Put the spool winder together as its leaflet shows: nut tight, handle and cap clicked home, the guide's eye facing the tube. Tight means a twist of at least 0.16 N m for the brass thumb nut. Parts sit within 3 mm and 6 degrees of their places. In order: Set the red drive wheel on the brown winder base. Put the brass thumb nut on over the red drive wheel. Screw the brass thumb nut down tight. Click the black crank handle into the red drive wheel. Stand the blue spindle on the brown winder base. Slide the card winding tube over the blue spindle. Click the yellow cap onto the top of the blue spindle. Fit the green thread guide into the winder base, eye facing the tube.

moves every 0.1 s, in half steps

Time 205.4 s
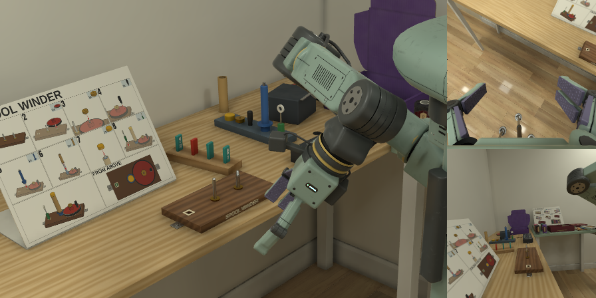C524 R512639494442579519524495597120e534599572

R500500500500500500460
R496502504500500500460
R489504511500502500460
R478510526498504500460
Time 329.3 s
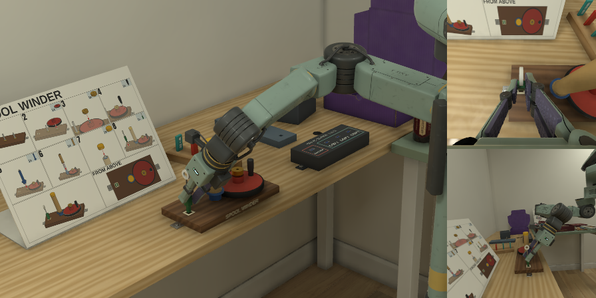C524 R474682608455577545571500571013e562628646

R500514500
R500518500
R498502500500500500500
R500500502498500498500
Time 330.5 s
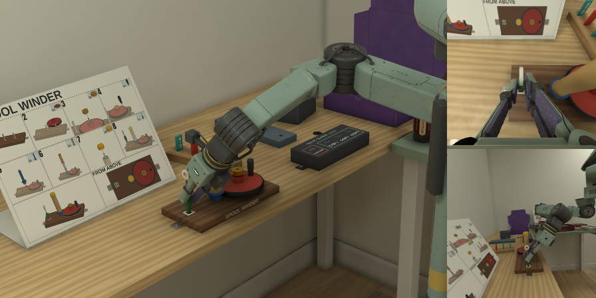C524 R474682608455577545571500571013e562628646

R500508500
hold
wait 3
R498506502
R500506502
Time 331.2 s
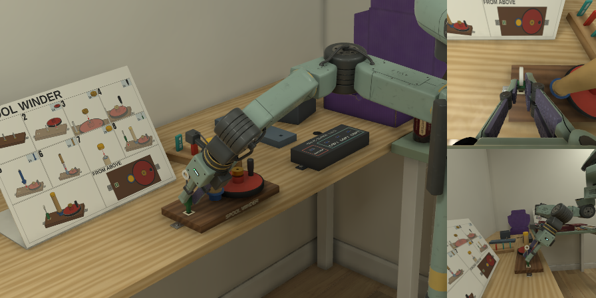C524 R474682608455577546571500571013e562628646

R502506500
hold
hold
R500508498
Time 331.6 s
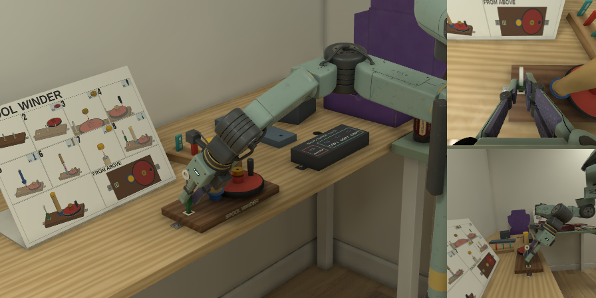C524 R474682608454576546571500571013e562628647

R498508498
hold
R498506500
R498506502
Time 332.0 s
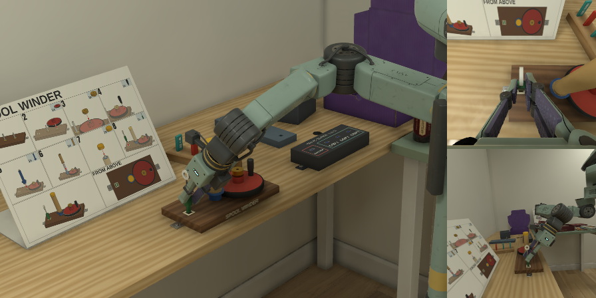C524 R474682607455577546571499571013e562628646

R496506502
R498508504
R500506504
R504506504
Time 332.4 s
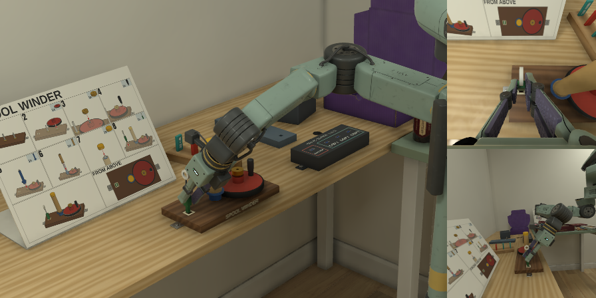C524 R474682608455577545571500571013e562628646

R503506506
R504508504
R506508503
R506506501
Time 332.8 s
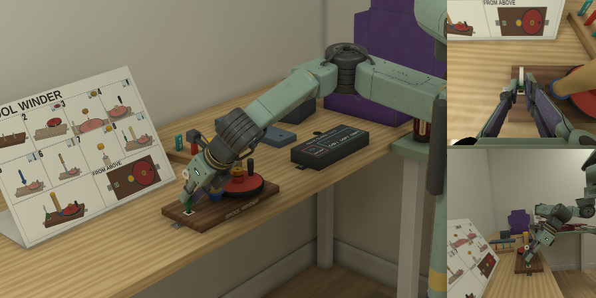C524 R474682608454576545570501571013e563628647

R506508501
R506508501
R506508499
R506508499
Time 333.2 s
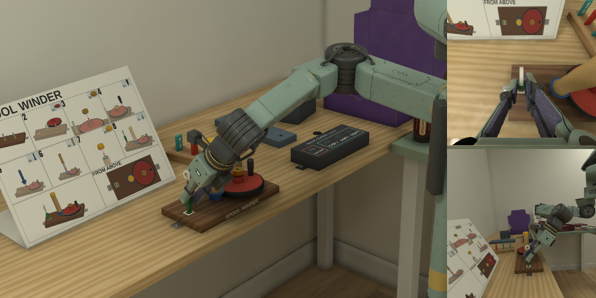C524 R474683607454576545570501571013e563629647

R502506500
R502506504500500496500
R500508504
hold
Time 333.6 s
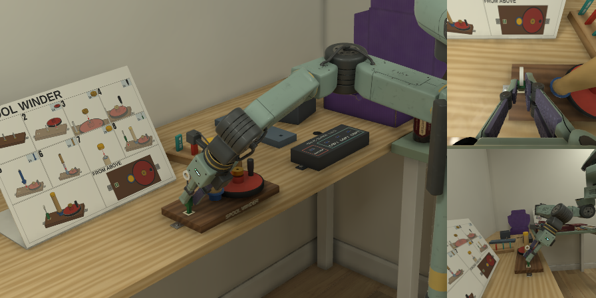C524 R474683607454577545570500571013e563629647

R500508502500498498500
hold
R500502500
R500504500500500500500
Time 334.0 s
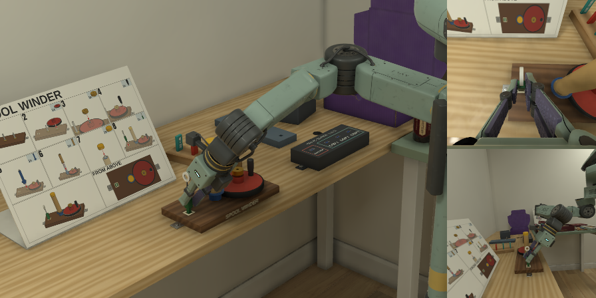C524 R474684607454577544570500572013e563629647

R500506500
R500506500
R500506500
R500506500
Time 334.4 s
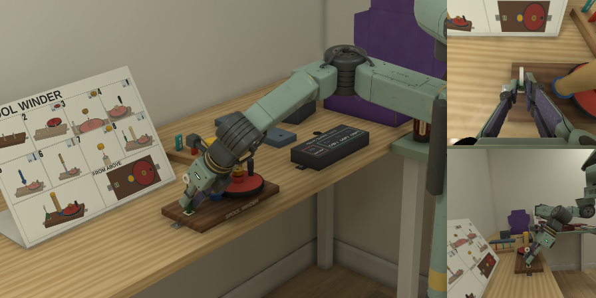C524 R474685607454577544570500572013e563630647

R500506500500500502500
R500508500
R500508500
R500506500
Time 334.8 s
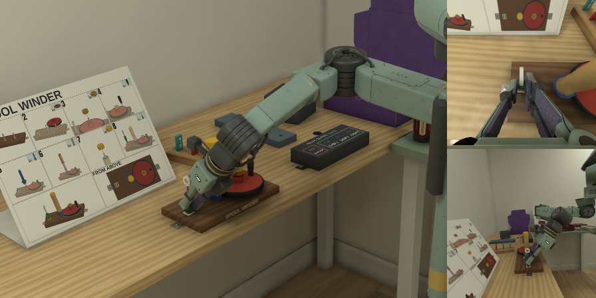C524 R474686607453577544570501572013e563630647

R500506500
R500508500
R500510500
hold
R500508500
R500508500500500498500
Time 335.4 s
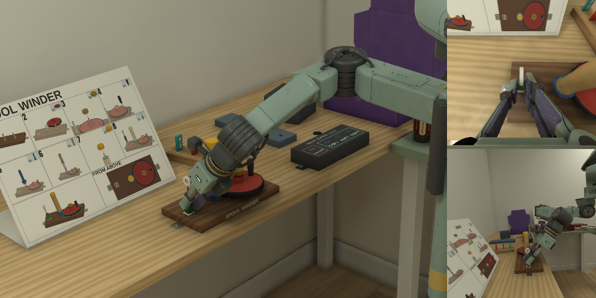C524 R474686607453576544570501572013e563631647

R500506500
hold
hold
R500500500500500500500
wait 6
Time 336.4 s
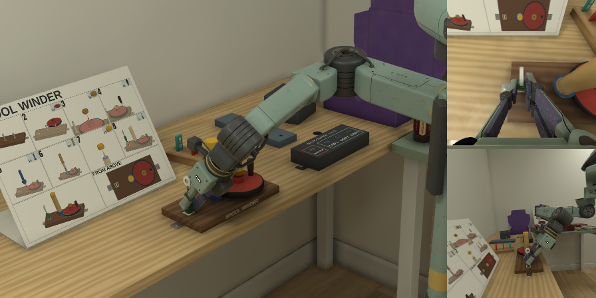C524 R474686607453576545570501572013e562630647

R498498500500500500517
hold
hold
hold
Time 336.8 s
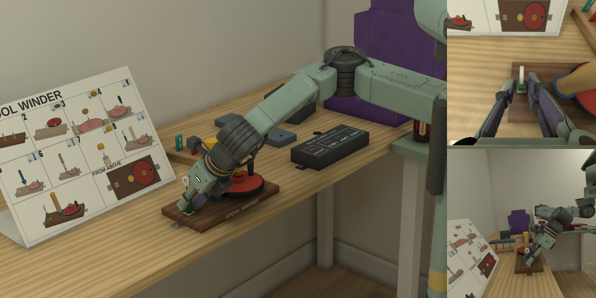C524 R474686607453576545570500572028e562630647

hold
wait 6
R500502498
hold
hold
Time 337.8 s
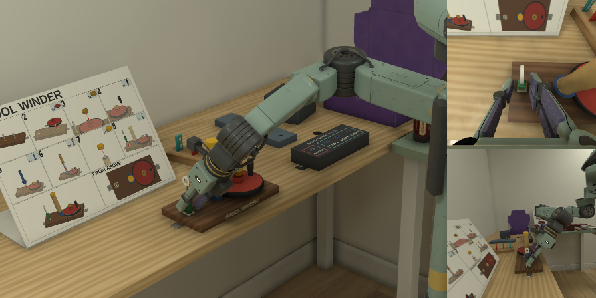C524 R474686607453576545570501572030e562630647

hold
R506490497
R515478491
R526458484
R536442477500500500540
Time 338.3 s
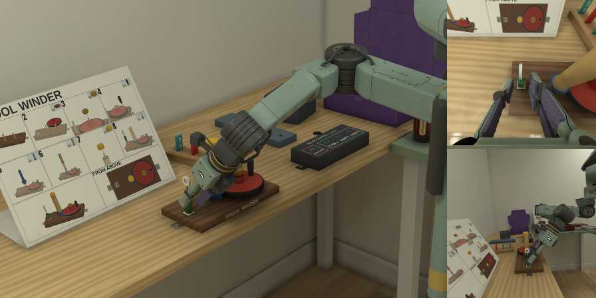C524 R477682605453576545570501572030e563628647

R541422472500502500540
R543412468500504498540
R535412465500502498540
R523424466500498498540
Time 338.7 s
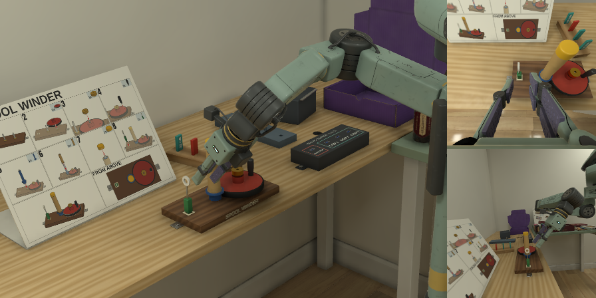C524 R485665599454576545570501571030e564619646

R515444473500498500540
R508466483500500500540
R503486492500500500540
R500494498500500500534
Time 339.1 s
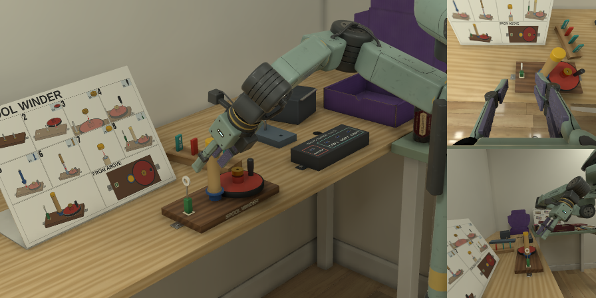C524 R487656594453576545570501572055e563615644

hold
hold
hold
hold
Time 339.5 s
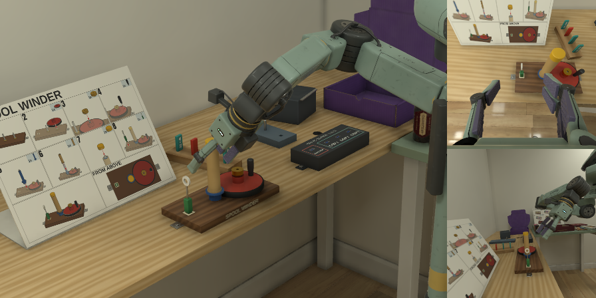C524 R487656594453576545570501572080e563615644

hold
hold
hold
hold
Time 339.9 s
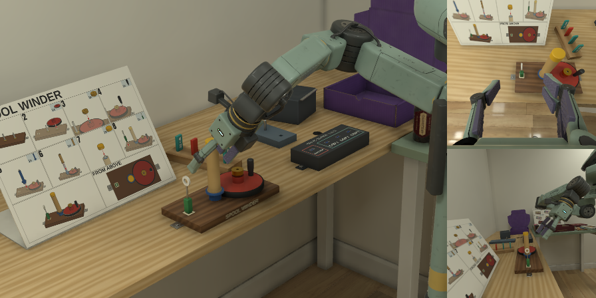C524 R487656595453576545570501572080e563615644

hold
hold
hold
hold
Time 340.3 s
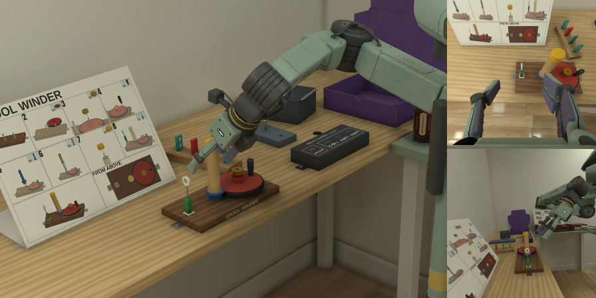C524 R487656595453576545570501572080e563615644

done
